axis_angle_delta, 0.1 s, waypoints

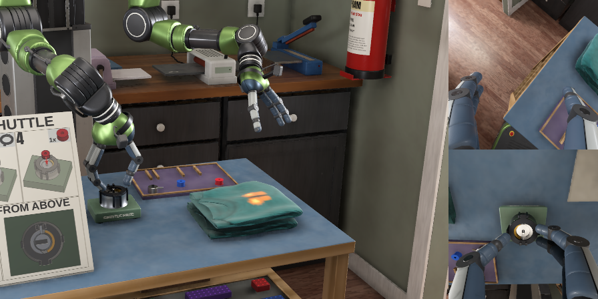R 594 -161 939, -2 0 -100, -16 -99 0, 41, tips 0 -30 145, 12 28 146, -12 28 146. L 545 320 984, 53 11 -84, 36 -93 10, 126, tips 0 75 145, 12 -74 147, -12 -74 147. Base. Camera 1860 -840 1497, -75 58 -32, 60 80 3

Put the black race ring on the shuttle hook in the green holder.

right position: 0.0 0.0 0.2; rotation: -0.15 -0.99 -0.02 0.5; gripper: 4.2; thumb: 0.0 0.0 0.0; index: 0.0 0.0 0.0; middle: 0.0 0.0 0.0
left position: 0.0 0.1 0.0
base: 0.0 -0.1 0.0
